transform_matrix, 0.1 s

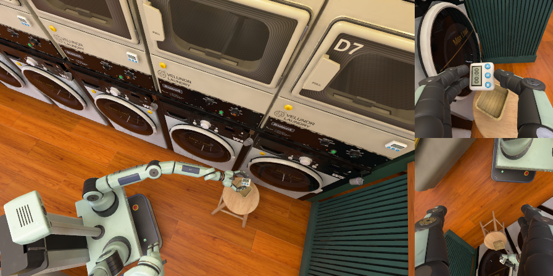R 349 -330 988, 0 0 -100, 0 100 0, 152, tips 0 -92 177, 15 90 178, -15 90 178. L 995 -93 663, 79 -44 -42, -54 -82 -16, 53, tips 0 33 177, 15 -41 178, -15 -44 180. Camera 549 -318 2194, 20 38 -90, 92 -40 4
right matrix: -1.000 0.000 0.000 0.349 0.000 1.000 0.000 -0.330 0.000 0.000 -1.000 0.988; gripper: 0.152; thumb: 0.000 -0.092 0.177; index: 0.015 0.090 0.178; middle: -0.015 0.090 0.178
left matrix: 0.277 -0.544 0.792 0.995 -0.354 -0.824 -0.442 -0.093 0.893 -0.158 -0.422 0.663; gripper: 0.053; thumb: 0.000 0.033 0.177; index: 0.015 -0.041 0.178; middle: -0.015 -0.044 0.180

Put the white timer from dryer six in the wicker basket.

right matrix: -1.000 0.000 0.000 0.349 0.000 1.000 0.000 -0.330 0.000 0.000 -1.000 0.969
left matrix: 0.278 -0.545 0.791 0.995 -0.354 -0.824 -0.443 -0.093 0.893 -0.157 -0.422 0.643; gripper: 0.038; thumb: 0.000 0.028 0.176; middle: -0.021 -0.037 0.179
